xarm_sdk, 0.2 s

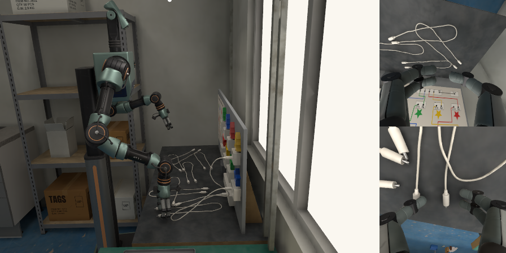R 242 -438 16, -11 -3 -99, 24 -97 0, 61, tips 0 -40 139, 12 39 140, -12 39 140. L 333 261 220, 38 0 -93, 0 100 0, 21, tips 0 20 129, 12 -19 131, -12 -19 131. Base. Camera 254 -1572 740, 11 96 -27, 99 -12 -3
right.set_servo_cartesian([242.0, -437.7, 16.0, 179.9, 6.8, 13.7])
right.set_gripper_position(414)
right.move_thumb(0.0, -39.7, 138.7)
right.move_index(11.5, 38.9, 139.9)
right.move_middle(-11.5, 38.7, 139.7)
left.set_servo_cartesian([333.2, 261.4, 220.1, 179.9, 22.1, -180.0])
left.set_gripper_position(144)
left.move_thumb(0.0, 19.8, 129.4)
left.move_index(11.5, -18.6, 130.7)
left.move_middle(-11.5, -18.6, 130.7)
base.move(0.0, 0.0, 0.0)

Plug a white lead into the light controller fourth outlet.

right.set_servo_cartesian([242.9, -438.7, 14.3, 180.5, 7.8, 13.7])
right.set_gripper_position(406)
right.move_thumb(0.0, -39.7, 137.7)
right.move_index(11.5, 36.9, 137.9)
right.move_middle(-11.5, 36.7, 137.7)
left.set_servo_cartesian([333.0, 261.4, 220.2, 179.9, 22.1, -180.0])
left.set_gripper_position(145)
left.move_thumb(0.0, 19.8, 129.1)
left.move_index(11.5, -19.3, 130.7)
left.move_middle(-11.5, -19.3, 130.7)
base.move(0.1, 0.0, 0.0)
